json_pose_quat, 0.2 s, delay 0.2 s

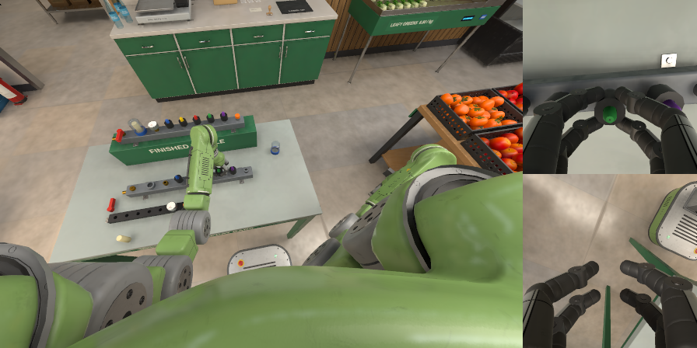R 268 -531 970, -1 0 -100, -42 91 0, 22, tips 18 -19 146, 18 19 147, -18 19 146, -18 -19 146. L 533 116 902, 0 0 -100, -11 -99 0, 10, tips 19 13 146, 18 -14 146, -18 -14 146, -18 14 146. Base. Head -10 62. Camera 96 -13 1635, 46 -8 -88, -18 -98 0
{"right": {"position": [0.268, -0.531, 0.970], "rotation": [0.003, 0.218, -0.976, 0.000], "gripper": 0.022, "thumb": [0.018, -0.019, 0.146], "index": [0.018, 0.019, 0.147], "middle": [-0.018, 0.019, 0.146], "ring": [-0.018, -0.019, 0.146]}, "left": {"position": [0.533, 0.116, 0.902], "rotation": [0.002, -0.999, 0.054, -0.001], "gripper": 0.010, "thumb": [0.019, 0.013, 0.146], "index": [0.018, -0.014, 0.146], "middle": [-0.018, -0.014, 0.146], "ring": [-0.018, 0.014, 0.146]}, "base": [0.000, 0.000, 0.000], "head": [-0.179, 1.080]}

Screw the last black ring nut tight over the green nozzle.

{"right": {"middle": [-0.018, 0.020, 0.147], "ring": [-0.018, -0.019, 0.147]}, "left": {"position": [0.533, 0.115, 0.900], "rotation": [-0.002, -0.952, 0.305, -0.001], "gripper": 0.016, "thumb": [0.019, 0.018, 0.146], "index": [0.018, -0.018, 0.146], "middle": [-0.018, -0.018, 0.146], "ring": [-0.018, 0.019, 0.146]}, "head": [-0.181, 1.078]}
